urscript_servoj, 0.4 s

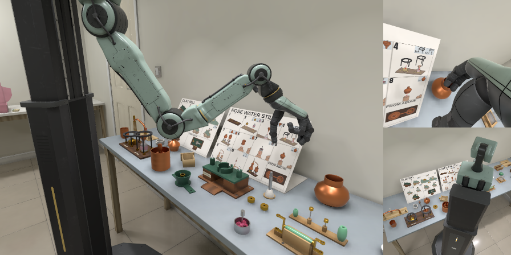R joints 0 26 101 0 -90 -1, 709 17 222, 0 -1 -100, 100 0 0, 72, tips 20 11 149, 30 102 150, 8 102 150, -13 48 80. Torso joints 674. Base. Camera 433 -779 486, -9 96 -27, 100 9 -1
servoj([0.0008, 0.4471, 1.7645, -0.0082, -1.5681, -0.0093])
rq_move(96)
set_thumb([0.020, 0.011, 0.149])
set_index([0.030, 0.102, 0.150])
set_middle([0.008, 0.102, 0.150])
set_ring([-0.013, 0.048, 0.080])
set_torso([0.674])
set_base([0.000, 0.000, 0.0000])

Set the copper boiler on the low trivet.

servoj([0.0351, 0.5596, 1.4232, 0.0195, -1.3359, -0.0367])
set_ring([-0.013, 0.049, 0.080])
set_base([0.000, 0.000, 0.0001])
